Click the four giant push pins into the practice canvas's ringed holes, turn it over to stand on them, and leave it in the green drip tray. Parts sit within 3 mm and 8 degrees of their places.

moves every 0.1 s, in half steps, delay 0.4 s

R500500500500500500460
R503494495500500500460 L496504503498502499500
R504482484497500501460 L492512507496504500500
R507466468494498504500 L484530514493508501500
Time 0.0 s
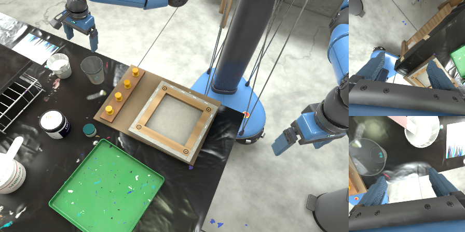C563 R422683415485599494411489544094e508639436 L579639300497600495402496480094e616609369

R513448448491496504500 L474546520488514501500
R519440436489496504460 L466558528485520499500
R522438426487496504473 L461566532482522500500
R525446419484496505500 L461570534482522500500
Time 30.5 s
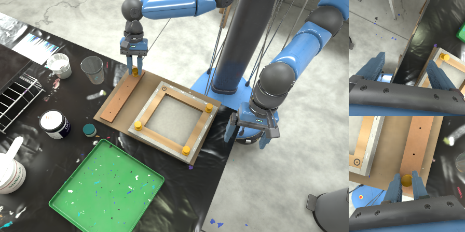C563 R471701396498589455400500503023e549646445 L560672316491595469402496517094e616629394

R500474500
R503462499500496500500
R508454497500492500500
R520462492500484500500
R531478487501476498500
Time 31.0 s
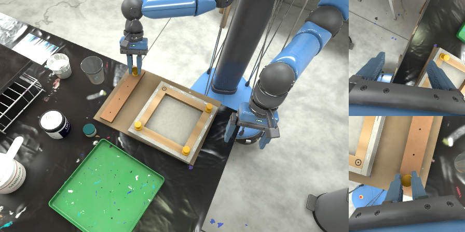C563 R471699396498589455400500503022e549646445 L560672316491595469402496517094e616629394

R540490482501470498500
R541496480500468500500
R542500483500468500500
R542500483500466500500
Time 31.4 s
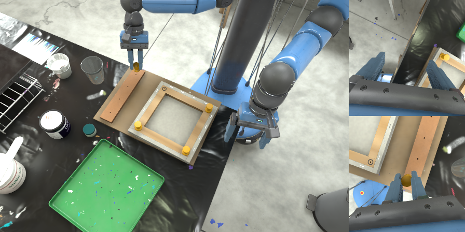C563 R474691394502590455400500494022e548646445 L560672316491595469402496517094e616629394

R543500481500466500500
R540500482500468500500
R539500484499468497500
R537498485499470497500
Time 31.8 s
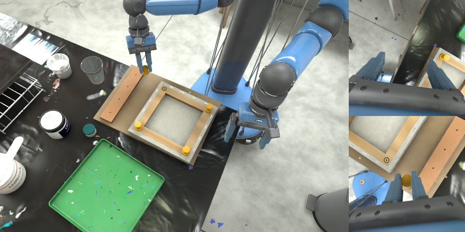C563 R484690390513590458405500470022e549646446 L560672316491595469402496517094e616629394

R528498489500478500500
R517500493500486500500
R508500497
R503498499500498500500
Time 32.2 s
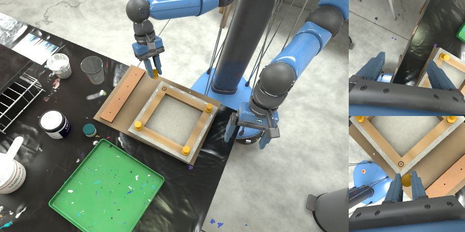C563 R493690387524590462415500447022e549646447 L560672316491595469402496517094e616629394

hold
R500500500
R501502498
R506504492
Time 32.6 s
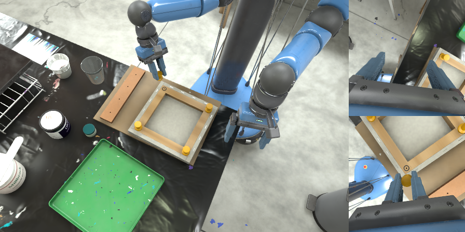C563 R496690385527590465420500440022e548646447 L560672316491595469402496517094e616629394

R514508485
R521514477
R522516473
R515518483
R505518494
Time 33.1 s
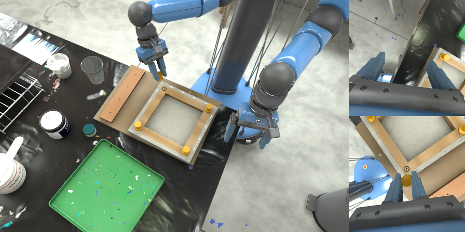C563 R496690384527590465421500439022e548646447 L560672316491595469402496517094e616629394

R501518498
R500518500
R499518502
R499518502
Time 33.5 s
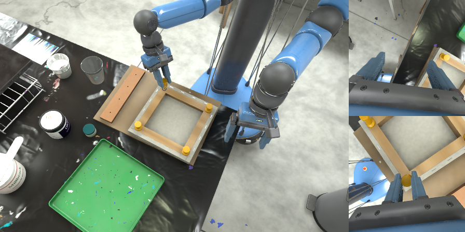C563 R501694380527590465421500439022e549646448 L560672316491595469402496517094e616629394

R500522500
R500528500
R500532500
R500530500
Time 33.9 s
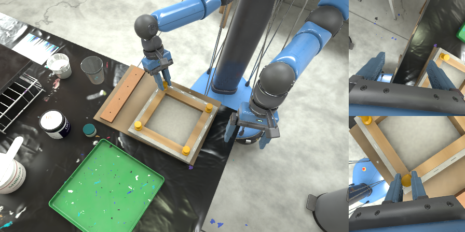C563 R501698379527590465421500439022e549646448 L560672316491595469402496517094e616629394

hold
R500530500
hold
hold
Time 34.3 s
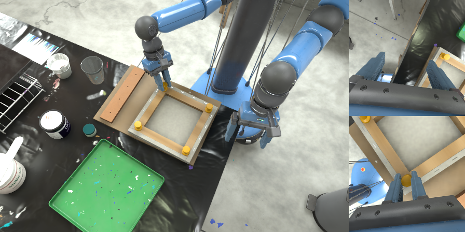C563 R501699379527589464421499439022e548646448 L560672316490595469402496517094e616629394

R500516500
R500504500504500500517
R500502500503500499500
hold
hold
